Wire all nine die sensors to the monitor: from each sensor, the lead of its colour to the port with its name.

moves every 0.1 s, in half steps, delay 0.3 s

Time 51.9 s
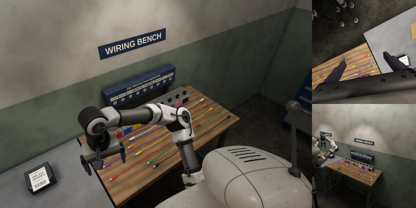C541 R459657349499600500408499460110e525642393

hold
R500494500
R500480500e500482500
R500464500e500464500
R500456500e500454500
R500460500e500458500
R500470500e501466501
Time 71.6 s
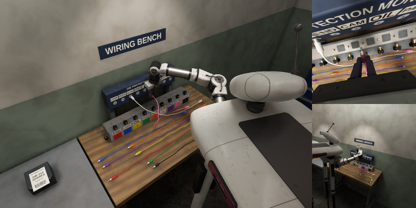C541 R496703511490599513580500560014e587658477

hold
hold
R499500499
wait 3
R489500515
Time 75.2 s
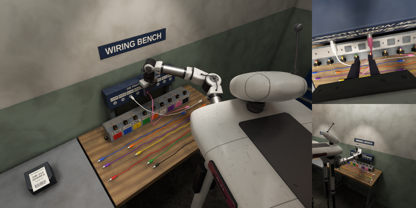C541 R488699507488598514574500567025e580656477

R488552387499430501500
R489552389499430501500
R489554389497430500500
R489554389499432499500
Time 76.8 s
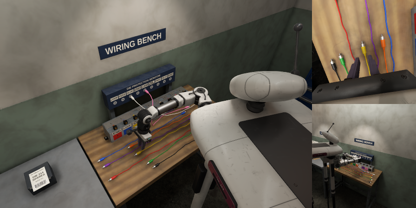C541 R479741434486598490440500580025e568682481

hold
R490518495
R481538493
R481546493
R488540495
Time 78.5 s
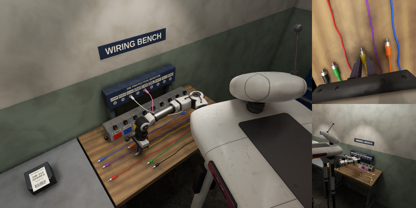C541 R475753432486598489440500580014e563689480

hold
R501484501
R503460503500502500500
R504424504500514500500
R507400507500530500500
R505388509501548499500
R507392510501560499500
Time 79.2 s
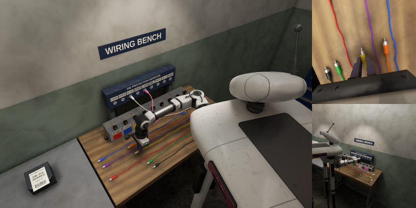C541 R476748433486598490442500581014e564687480

R508396515500566500500
R513402526500566500500
R524422548500566500500
R535450568500568500500e551464497
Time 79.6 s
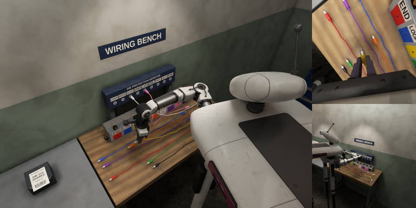C541 R477725434483598496474500597014e566674480

R540494580499568499500
R537532577499566499500
R530570557501566499500
R518592535501566499500
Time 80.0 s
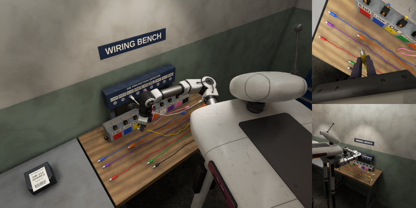C541 R483711445482598504522500598014e574662479

R504606526500564500500
R493608525500558500500
R481590533500538500500
R472566541501518501500
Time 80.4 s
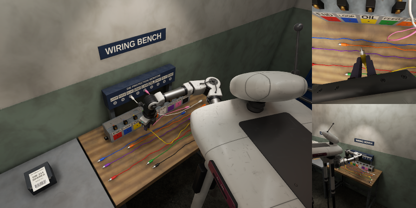C541 R488726456487599511564500577014e581663479

R477538534
R486516521
R494502508500500500500
hold
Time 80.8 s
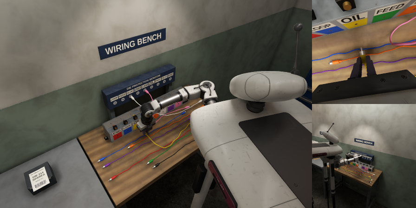C541 R484743463490599514580500560014e576671481

hold
R500500500
R497500503
R488500516
R477502529501500501500
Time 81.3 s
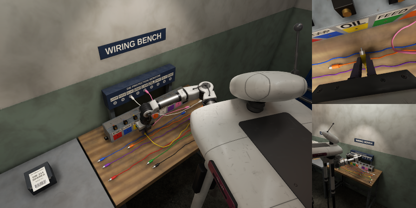C541 R483744465490598514580500559014e574672481

R473502535
R474502534
R480500529
R483500520
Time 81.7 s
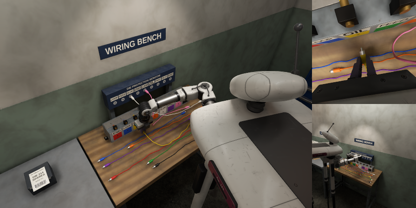C541 R480744469489598514580500560014e573673481

R485500519
R485500519
R486500521
R483500523
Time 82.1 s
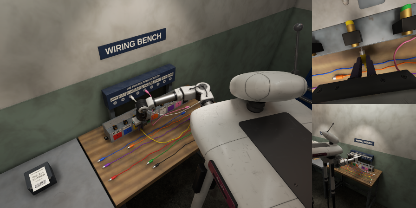C541 R475744475489598514580500560014e570674481

R483500523
hold
R494498508
R500498500
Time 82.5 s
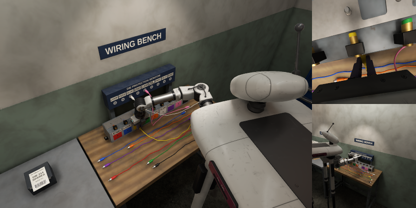C541 R474745477491599513580500560014e568674480

R501498499
hold
hold
hold
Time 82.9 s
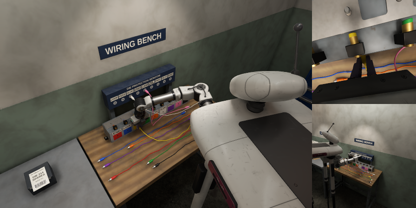C541 R474745477489598514580500559014e568674480

R500498500501500501511
hold
hold
hold
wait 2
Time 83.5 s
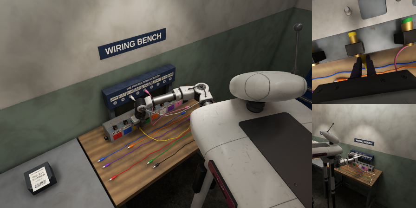C541 R474745477489598514580500560014e569674480

R504492496
R509474489
R517444477500496500500e517476498
R526412463500486500500e529460496
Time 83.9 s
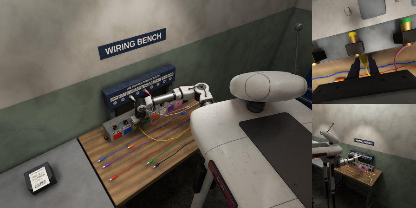C541 R474744477489598515580500560025e569674480

R534396451499470499500e537450493
R536394444499454499500e539454492
R513418434499442499500e513472494
R473450425500438500500e468488494
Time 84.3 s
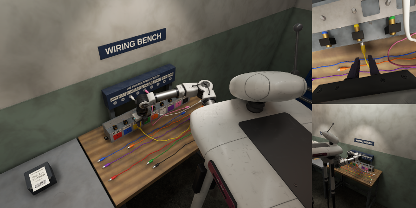C541 R478731471488598514576500565025e572669480

R434482417500436500500e425506495
R408506419500432500500
R396524424499430499500
R392534431500430500500
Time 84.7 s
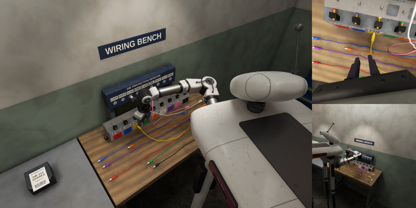C541 R477716457483598508545500590025e575662479

R392538433500430500500
R393542435500430500500
R393548435499432501500
R393556438499434501500
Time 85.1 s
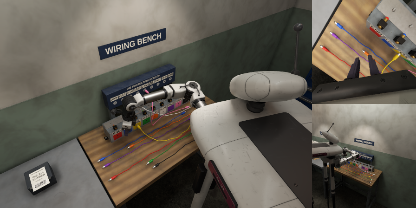C541 R456721442483598500496500600025e553667476

R404560444500446503500
R422564455501468501500
R449556470501486501500
R474538486
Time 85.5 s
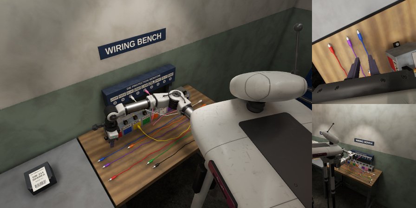C541 R434731429486599491450501587025e530676466

R490520498
hold
R500502500
hold
